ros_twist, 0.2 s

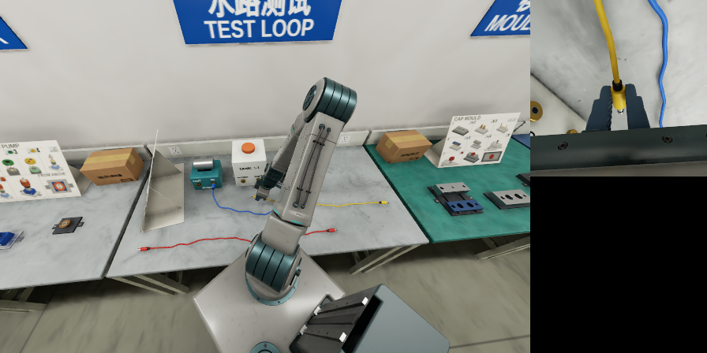R 369 -205 65, 28 20 -94, -58 81 0, 14. Base. Head -42 50. Camera -20 98 805, 48 -43 -77, -67 -74 0

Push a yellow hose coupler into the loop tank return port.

twist: {linear: {x: 0.048, y: 0.013, z: 0.032}, angular: {x: 0.01, y: -0.01, z: -0.67}}
gripper: {position: 0.000}
cmd_vel: {linear: {x: 0.000, y: 0.000}, angular: {z: 0.00}}
head: {pan: 0.00, tilt: 0.00}
